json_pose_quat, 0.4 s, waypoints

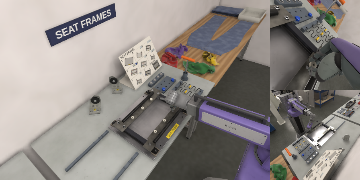R 592 -115 97, 0 0 -100, 15 -99 0, 11, tips 15 33 122, 23 58 122, 6 59 123, -8 29 64, -17 31 57. Base. Camera 271 643 999, 48 -56 -68, -79 -62 -4
{"arm": {"position": [0.592, -0.115, 0.097], "rotation": [0.000, 0.997, 0.078, 0.002], "gripper": 0.011, "thumb": [0.015, 0.033, 0.122], "index": [0.023, 0.058, 0.122], "middle": [0.006, 0.059, 0.123], "ring": [-0.008, 0.029, 0.064], "little": [-0.017, 0.031, 0.057]}, "base": [0.000, 0.000, 0.000]}

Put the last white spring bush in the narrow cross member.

{"arm": {"position": [0.592, -0.117, 0.089], "gripper": 0.000, "thumb": [0.015, 0.041, 0.120], "index": [0.023, 0.055, 0.121], "middle": [0.006, 0.055, 0.121], "ring": [-0.008, 0.029, 0.062]}}
